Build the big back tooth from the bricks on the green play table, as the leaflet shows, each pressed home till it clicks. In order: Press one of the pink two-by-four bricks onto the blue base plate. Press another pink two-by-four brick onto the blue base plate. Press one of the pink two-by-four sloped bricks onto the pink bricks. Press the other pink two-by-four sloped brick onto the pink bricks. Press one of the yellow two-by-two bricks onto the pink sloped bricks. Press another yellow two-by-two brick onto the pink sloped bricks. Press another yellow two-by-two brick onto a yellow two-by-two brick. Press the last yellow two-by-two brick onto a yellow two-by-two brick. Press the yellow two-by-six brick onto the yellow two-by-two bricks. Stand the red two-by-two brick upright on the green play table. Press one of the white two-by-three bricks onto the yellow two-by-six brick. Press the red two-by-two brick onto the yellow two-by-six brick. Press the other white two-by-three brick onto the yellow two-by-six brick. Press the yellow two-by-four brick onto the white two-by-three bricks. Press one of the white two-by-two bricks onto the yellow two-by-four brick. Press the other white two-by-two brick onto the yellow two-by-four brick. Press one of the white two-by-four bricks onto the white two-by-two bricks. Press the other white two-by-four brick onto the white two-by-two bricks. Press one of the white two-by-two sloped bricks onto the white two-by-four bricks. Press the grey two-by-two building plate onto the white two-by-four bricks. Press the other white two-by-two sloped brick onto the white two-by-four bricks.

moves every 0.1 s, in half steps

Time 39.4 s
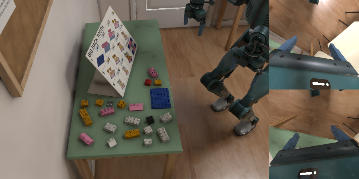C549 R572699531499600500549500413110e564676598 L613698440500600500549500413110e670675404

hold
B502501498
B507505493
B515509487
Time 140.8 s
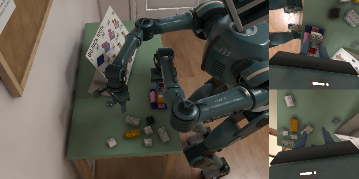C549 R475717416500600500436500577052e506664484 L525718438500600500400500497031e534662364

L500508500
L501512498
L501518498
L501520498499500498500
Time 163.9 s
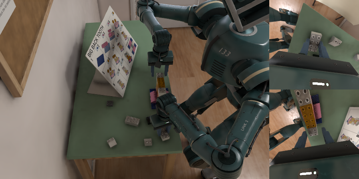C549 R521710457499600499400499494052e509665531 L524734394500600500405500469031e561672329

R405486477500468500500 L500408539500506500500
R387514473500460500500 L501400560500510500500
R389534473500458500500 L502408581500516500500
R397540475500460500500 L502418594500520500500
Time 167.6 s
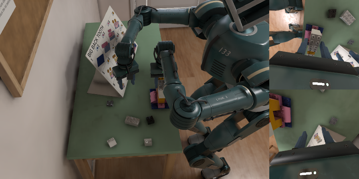C549 R483718448500600500411500454052e505669520 L525710438500600500400500498046e534658364

hold
L500498500
L499486498
L496472491
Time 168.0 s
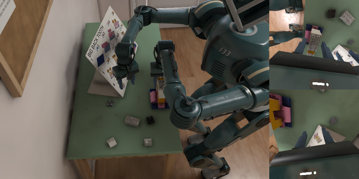C549 R483718448500600500411500454052e505669520 L525708438500600500400500498052e534657364

L487464462
L475466429
L464484400
R500498500 L457504381e552506412
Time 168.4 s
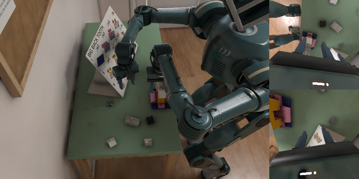C549 R483718448500600500411500454052e505669520 L519703422500600500400500498052e539656353

R501488498 L454520374
R503476490500496500500 L453526372
R504468468500484500500 L455532372
R508470444502470501500 L454534374
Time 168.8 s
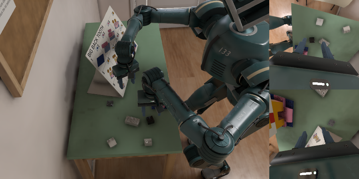C549 R484713444500600500415500447052e505667517 L510709395500600500400500498052e552660336

R513486425500454500500 L457534386500500500500
R514502415500440500500 L461532395
R514518413500436500500 L468528415e528508478
R515526411500438500500 L476526432e521504485
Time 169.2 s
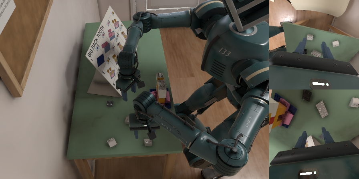C549 R487714426500600500444500417052e504666501 L502715375500600501400500498052e561663329

R515540417500446500500 L484520457
R513548425498456501500 L492516475
R509554449498474501500 L496508491
R504556468500488500500
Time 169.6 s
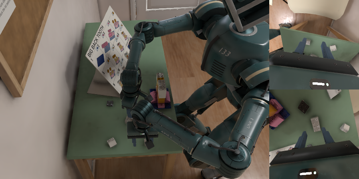C549 R490724413500600500468500405052e506670487 L501718370500600500400500498052e563664327

R502544486
R501528496
R500512500
hold
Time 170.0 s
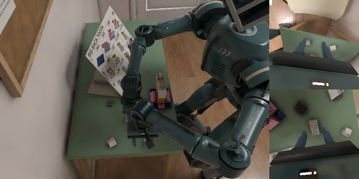C549 R490729412500600501468501405052e506673484 L501718370500600500400500498052e563664327

hold
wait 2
R496520501
R494540500498502499500
R496550499
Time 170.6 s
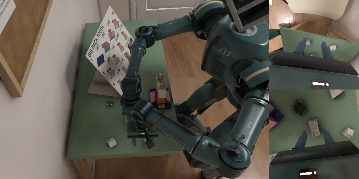C549 R489732412500600500468500405052e507675484 L501718370500600500400500498052e563664327

R496542499499500502468
R498528499
R498514499500500500500
R500506500
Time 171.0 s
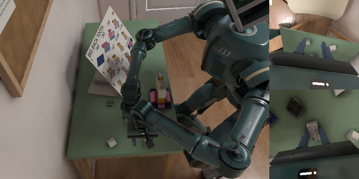C549 R488739412500600500468500405031e507678484 L501718370500600500400500498052e563664327

hold
hold
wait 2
R502490501 L498490499
R502474501 L493478502500498500500
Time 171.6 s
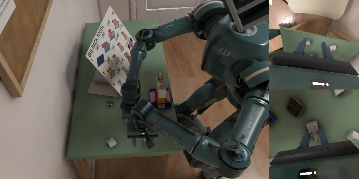C549 R489739412500600500468500405031e507678484 L501717370500600500400500498052e563664327

R504446507 L474468512500490500500
R511424515500504500500 L451470520500480500500
R521408530500518500500 L428484531500466500500
R536406545501534498500 L414502537500454500500
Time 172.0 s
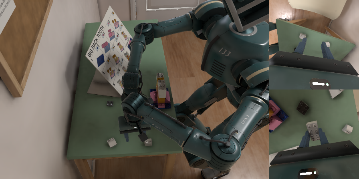C549 R491725415500600500463499407031e505671489 L492712374500600500401500484052e555662333

R543416557501546498500 L407520540500450500500
R548432562501554498500e493482535 L409532538499452502500e434506580
R550444563502560499500e496476561 L421544533499460502500
R551452565500562500500e499470566 L435552527499472502500
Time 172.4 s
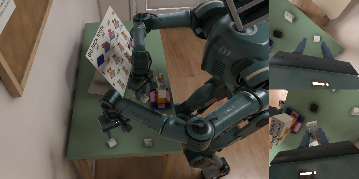C549 R501709427500600500432499427031e504665501 L473717382500600500412501452052e541664350

R553458567500562500500 L457558516499484502500
R553462567502562499500 L475554508
R553468566503562497500e509468562 L491540502
R555472568501562498500e514456564 L496526501
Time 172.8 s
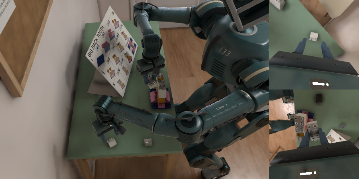C549 R512701441499600500407499464031e504659514 L467728384500600500416500446052e537669357

R555482568501556498500e516470564
R552494563501548498500e516488556 L500504500
R541516550502530499500e513500547
R528532534502514499500e508510531 L500500500
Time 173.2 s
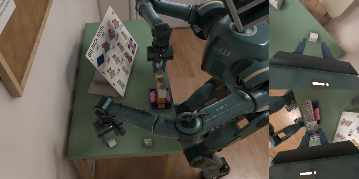C549 R522700454499600500400499496031e508656527 L467729384500600500416500446052e537670357

R514532518e503516519
R505526505
R502516501
R500510500
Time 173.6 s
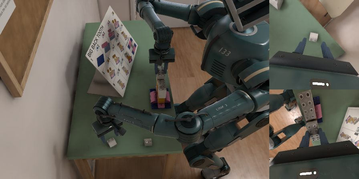C549 R524705456500600501400500497031e508658529 L467729384500600500416500446052e537670357

hold
hold
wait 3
R502502494498500501500
R501504488496500501500
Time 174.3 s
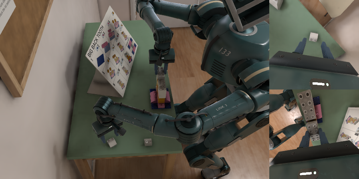C549 R524706456500600500400500497031e508659529 L467729384500600500416500446052e537670357

R501508490
R500510494
R501508498
R500508500
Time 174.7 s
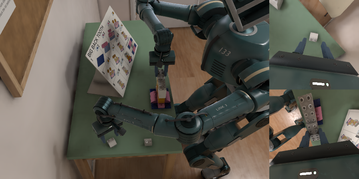C549 R524708454500600499400500497031e508660528 L467729384500600500416500446052e537670357

R500510500
R500512500
R502516501
R502520501
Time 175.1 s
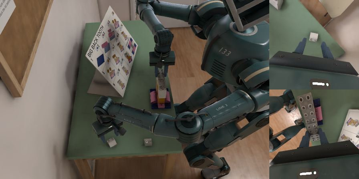C549 R524708454499600499400499498031e508660528 L467729384499600500416500446052e537670357

R502524501
R502524501
hold
hold
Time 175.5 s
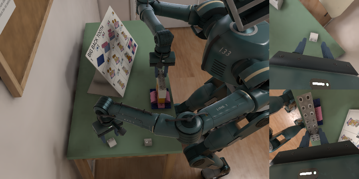C549 R524709454499600499400499498031e508661528 L467729384499600500416500446052e537670357

R502518501 L500524500
R500512500 L502544501499500498500
R500506500 L502552501
R500502500500500500521 L500542500500500500468
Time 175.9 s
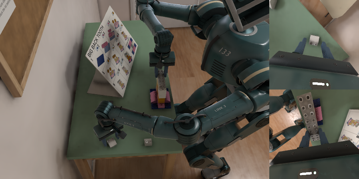C549 R524709454499600499400499498031e508661528 L467737384501600500416500446052e537673358

L500530500
L500516500
hold
hold
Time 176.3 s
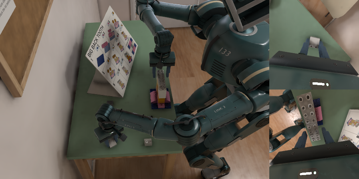C549 R524709454499600499400499498052e508661528 L467740384500600500416500446031e537675358

hold
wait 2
R498488499
R492476498
R471462492
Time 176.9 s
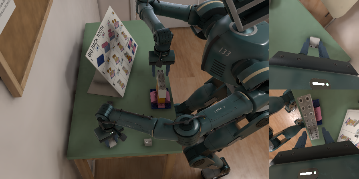C549 R523706454499600499400499498052e508660528 L467740384500600500416500446031e537675358

R447460488504502499500
R416474482509504498500
R393494476513504499500 L500500500
R381512473515504500500 L500490500
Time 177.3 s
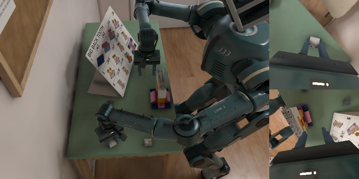C549 R504702450500600505400500500052e506657523 L467740385500600500416500446031e537675358

R379522473515506500500 L501472502
R380532475514506502500 L509444506e499464487
R382540476514504502500 L517420515500502500500e503454482
R386548477512504503500 L536404530500508500500
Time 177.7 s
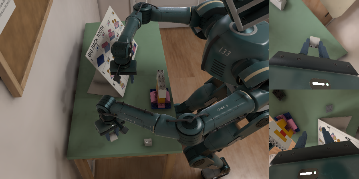C549 R480708444502599515400501504052e504658508 L470727387500600500415500447031e538669356

R396556477510504503500 L552404545501514498500
R416570482508502502500 L570410557501518498500
R438574486 L578422566501522498500
R459570491 L586434574501526498500e509464488
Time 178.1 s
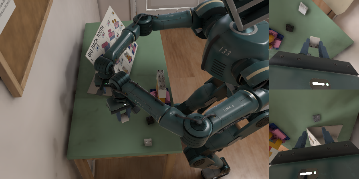C549 R464722441502598520400501506052e504664493 L484709399500600500408500460031e541662350

R477560494 L589442577501528498500
R491544496 L591448580501530498500
R499528498 L593452580501530498500
L594458582500530500500
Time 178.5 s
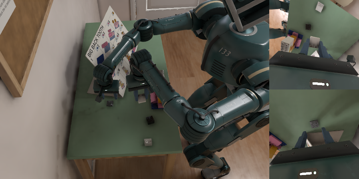C549 R462730440501598520400500505052e505669490 L503699415500600500402500480031e541656351

R499504502 L596466583500528500500e486478529
L591478578501524498500e485478533
L581492571502520499500e484484537
L564512556502512499500
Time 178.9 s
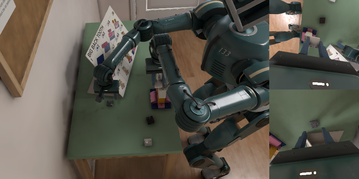C549 R462730440501598520400500505052e505669490 L521695431499600500400499496031e538651357

L544528538
L522532520501502498500
L506524508
L501516502
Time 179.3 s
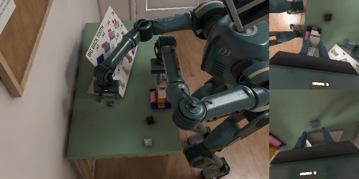C549 R462730440501598520400500505052e505669490 L525700434500600500400500497031e536654360

L500510500
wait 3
L500500500
hold
hold
L500506500
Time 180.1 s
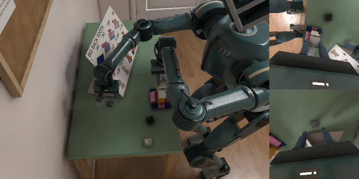C549 R462730440501598520400500505052e505669490 L525701434500600500400500497031e536654360

L501512498
L501514498500502500500
L500512500
L500512500
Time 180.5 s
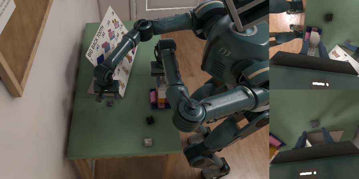C549 R462730440501598520400500505052e505669490 L525704434500600500400500498031e536656360

L500512500
L501516498
R500502500 L502522499
hold
hold
